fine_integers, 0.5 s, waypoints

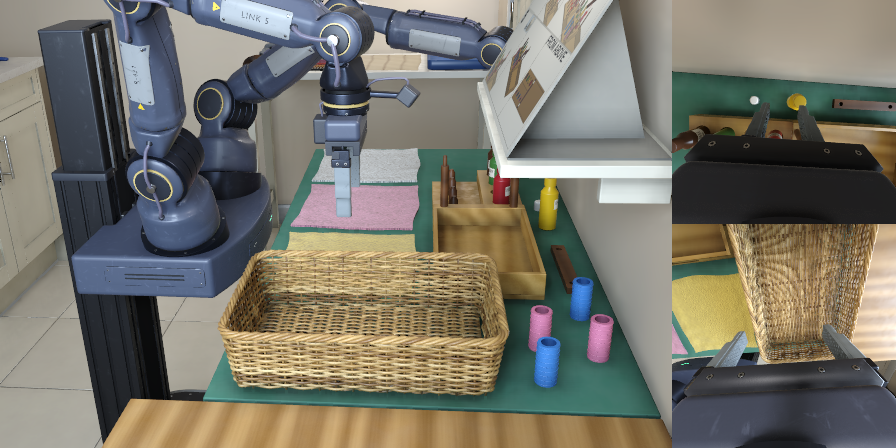R 401 -384 230, 0 0 -100, 0 -100 0, 110. L 729 67 151, 41 0 -91, 0 -100 0, 40. Base. Camera 523 -1398 611, -13 91 -39, 99 12 -4
40081,-38363,22989,-31413,1,28,11000,72895,6655,15113,-30696,7,-6630,4037,0,0,0

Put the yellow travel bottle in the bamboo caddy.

40022,-38341,23013,-31414,1,18,11000,74816,4099,11788,-30632,18,-6810,4037,0,-8,0
